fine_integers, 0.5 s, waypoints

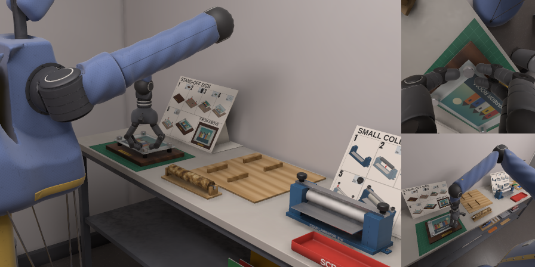R 591 95 60, 0 0 -100, -63 78 0, 29, tips 0 -27 159, 15 24 161, -15 24 160. Camera -678 -1639 766, 64 71 -29, 74 -67 1
59119,9514,6010,-10512,29593,13,2909,0,-2725,15873,1517,2444,16067,-1517,2426,16044

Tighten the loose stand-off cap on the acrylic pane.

59124,9504,12224,-10521,29592,9,5922,0,-4144,16763,1517,4042,16968,-1517,4023,16946
